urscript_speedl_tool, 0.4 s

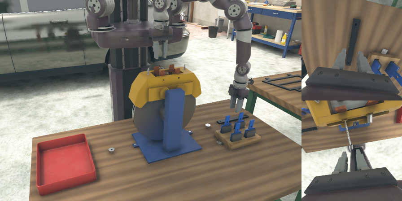R 47 310 1054, 1 100 1, -92 1 -38, 28. L 456 602 1097, 0 100 0, 36 0 -93, 36. Base. Camera 1377, 1 46 89, 100 -1 0

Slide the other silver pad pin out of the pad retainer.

speedl(in_tool([0.086, 0.077, -0.052, 0.01, -0.13, 0.00]), a=5) # right
rq_move(178) # right
speedl(in_tool([0.000, 0.000, 0.000, 0.00, 0.00, 0.00]), a=5) # left
rq_move(157) # left
set_base([0.000, 0.000, 0.000])
